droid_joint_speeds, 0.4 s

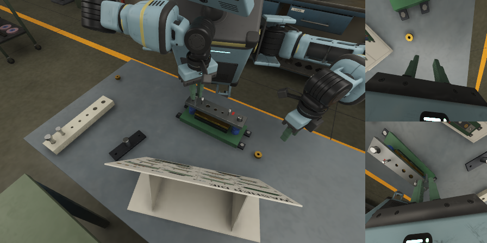R joints 152 16 -97 105 -59 86 48, 397 -11 205, 0 -1 -100, 61 -79 1, 14. L joints 136 64 -93 115 -79 97 -86, 446 319 131, 0 0 -100, -67 74 0, 37. Torso joints 376. Base. Camera 855 52 650, -59 -15 -79, -22 98 -2

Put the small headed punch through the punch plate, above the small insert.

[-0.01, -0.59, 0.03, -0.39, 0.06, -0.08, 0.10, 1.00, -0.01, 0.00, 0.00, 0.00, 0.00, 0.00, 0.00, 0.67, 0.002, 0.000, 0.000, 0.000]
